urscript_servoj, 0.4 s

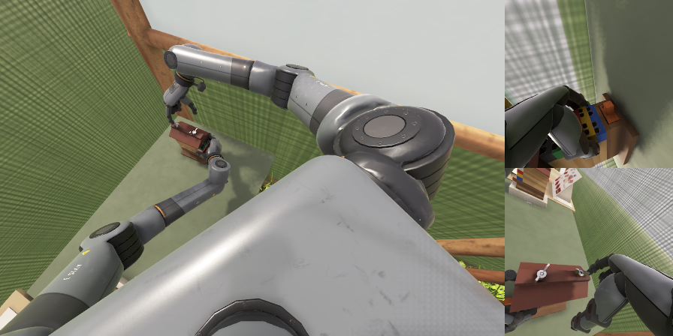R joints 58 33 -51 65 91 -64 -51, 660 -73 193, 0 0 -100, 16 99 0, 55, tips 17 0 124, 28 98 124, 6 44 75, -13 40 67. L joints 41 9 -92 62 -35 -59 44, 563 -80 62, 76 45 -47, -50 86 0, 51, tips 10 -11 123, 26 -77 125, 6 -80 124, -15 -78 121. Torso joints 796. Base. Camera 99 -31 728, 35 -24 -91, -56 -83 0
servoj([1.0038, 0.5749, -0.8901, 1.1374, 1.5922, -1.1194, -0.8938]) # right
rq_move(110) # right
set_thumb([0.017, 0.000, 0.124]) # right
set_index([0.028, 0.098, 0.124]) # right
set_middle([0.006, 0.044, 0.075]) # right
set_ring([-0.013, 0.040, 0.067]) # right
servoj([0.7181, 0.1604, -1.6121, 1.0813, -0.6103, -1.0261, 0.7651]) # left
rq_move(120) # left
set_thumb([0.010, -0.011, 0.123]) # left
set_index([0.026, -0.077, 0.125]) # left
set_middle([0.006, -0.080, 0.124]) # left
set_ring([-0.015, -0.078, 0.121]) # left
set_torso([0.796])
set_base([0.000, 0.000, 0.0000])

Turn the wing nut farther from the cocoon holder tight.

servoj([0.9486, 0.6810, -0.9017, 1.2834, 1.6074, -1.0986, -0.8560]) # right
rq_move(116) # right
set_index([0.028, 0.093, 0.125]) # right
set_middle([0.006, 0.044, 0.074]) # right
set_ring([-0.013, 0.040, 0.066]) # right
servoj([0.7149, 0.1530, -1.6181, 1.0606, -0.6053, -1.0153, 0.7704]) # left
rq_move(160) # left
set_thumb([0.019, -0.051, 0.114]) # left
set_index([0.024, -0.058, 0.121]) # left
set_middle([0.006, -0.069, 0.122]) # left
set_ring([-0.015, -0.072, 0.120]) # left
